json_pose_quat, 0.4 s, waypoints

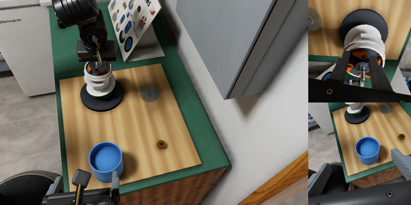R 454 -133 280, 2 76 -65, 100 0 3, 110. L 476 275 199, 0 20 -98, -100 3 0, 35. Camera 541 -329 837, 12 57 -81, 99 -12 6
{"right": {"position": [0.454, -0.133, 0.280], "rotation": [0.289, -0.639, -0.644, -0.306], "gripper": 0.110}, "left": {"position": [0.476, 0.275, 0.199], "rotation": [0.070, -0.692, 0.715, 0.070], "gripper": 0.035}}

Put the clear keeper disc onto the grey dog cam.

{"right": {"position": [0.453, -0.133, 0.280]}, "left": {"position": [0.492, 0.273, 0.256], "rotation": [0.016, -0.807, 0.589, 0.019], "gripper": 0.038}}
